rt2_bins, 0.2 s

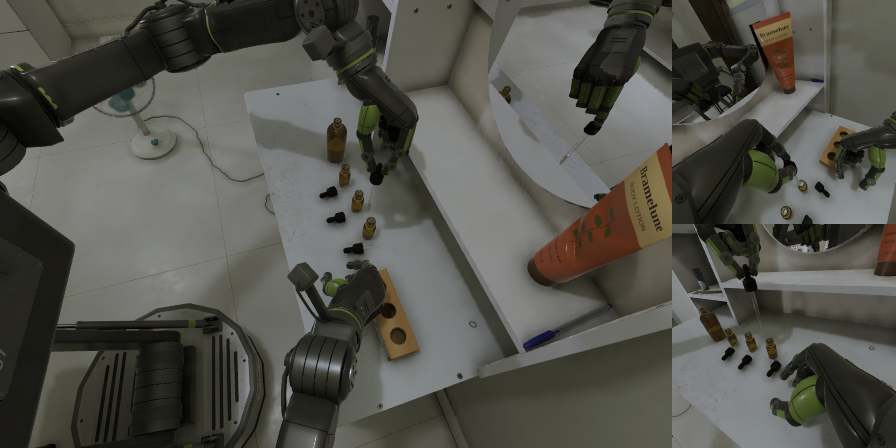R 500 54 55, -19 64 -74, 96 29 0, 17, tips 15 24 124, 15 69 125, 6 43 74, -10 40 66, -22 39 60. L 572 156 207, -12 -34 -93, -91 42 -3, 0, tips 15 -36 124, 16 -57 126, 6 -44 72, -10 -40 64, -21 -39 58. Base. Camera 428 -161 594, 13 50 -86, 98 -19 4

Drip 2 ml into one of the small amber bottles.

0 128 128 128 128 128 128 209 128 128 128 128 128 128 128 128 128 128 128 128 128 128 128 129 123 121 128 129 125 255 128 128 128 128 128 128 128 128 128 128 128 128 128 128 128 128 128 128
